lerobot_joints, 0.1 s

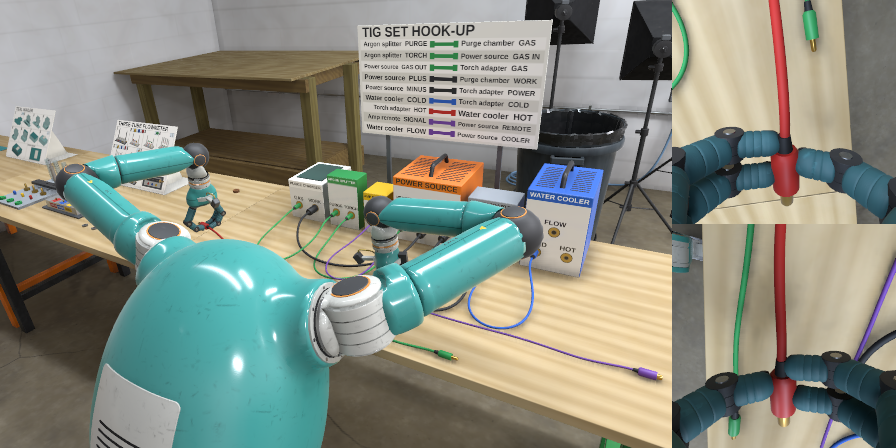R joints 114 62 -80 124 94 -89 75, 411 -131 81, 4 -11 -99, 97 22 1, 8, tips 0 -15 130, 12 9 130, -12 12 131. L joints 109 115 -82 113 99 -87 8, 407 485 144, 4 12 -99, -97 26 0, 8, tips 0 15 129, 12 -10 130, -12 -12 131. Torso joints 394. Base. Camera -435 -561 762, 74 51 -44, 54 -84 -7
{"right_j1.pos": 113.8, "right_j2.pos": 61.6, "right_j3.pos": -79.7, "right_j4.pos": 124.1, "right_j5.pos": 93.8, "right_j6.pos": -89.2, "right_j7.pos": 74.6, "right_grip.pos": 7, "right_thumb_x.pos": 0.0, "right_thumb_y.pos": -15.0, "right_thumb_z.pos": 129.7, "right_index_x.pos": 11.5, "right_index_y.pos": 8.5, "right_index_z.pos": 130.2, "right_middle_x.pos": -11.5, "right_middle_y.pos": 12.3, "right_middle_z.pos": 131.2, "left_j1.pos": 109.3, "left_j2.pos": 114.5, "left_j3.pos": -82.4, "left_j4.pos": 112.7, "left_j5.pos": 98.7, "left_j6.pos": -86.9, "left_j7.pos": 8.1, "left_grip.pos": 7, "left_thumb_x.pos": 0.0, "left_thumb_y.pos": 14.7, "left_thumb_z.pos": 128.8, "left_index_x.pos": 11.5, "left_index_y.pos": -10.0, "left_index_z.pos": 130.1, "left_middle_x.pos": -11.5, "left_middle_y.pos": -11.7, "left_middle_z.pos": 130.7, "t1.pos": 394.0, "forward.pos": 0.0, "left.pos": 0.0, "turn_left.pos": 0.0}

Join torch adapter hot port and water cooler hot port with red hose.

{"right_j1.pos": 115.5, "right_j2.pos": 62.6, "right_j3.pos": -78.5, "right_j4.pos": 124.4, "right_j5.pos": 95.7, "right_j6.pos": -90.5, "right_j7.pos": 67.4, "right_grip.pos": 0, "right_thumb_x.pos": 0.0, "right_thumb_y.pos": 2.6, "right_thumb_z.pos": 118.3, "right_index_x.pos": 11.5, "right_index_y.pos": -4.4, "right_index_z.pos": 122.5, "right_middle_x.pos": -11.5, "right_middle_y.pos": -3.8, "right_middle_z.pos": 121.7, "left_j1.pos": 112.7, "left_j2.pos": 112.3, "left_j3.pos": -77.4, "left_j4.pos": 114.6, "left_j5.pos": 101.4, "left_j6.pos": -93.8, "left_j7.pos": 5.9, "left_grip.pos": 0, "left_thumb_x.pos": 0.0, "left_thumb_y.pos": -1.3, "left_thumb_z.pos": 118.8, "left_index_x.pos": 11.5, "left_index_y.pos": 2.0, "left_index_z.pos": 123.1, "left_middle_x.pos": -11.5, "left_middle_y.pos": 3.3, "left_middle_z.pos": 122.7, "t1.pos": 394.9, "forward.pos": 0.0, "left.pos": -0.1, "turn_left.pos": 0.0}
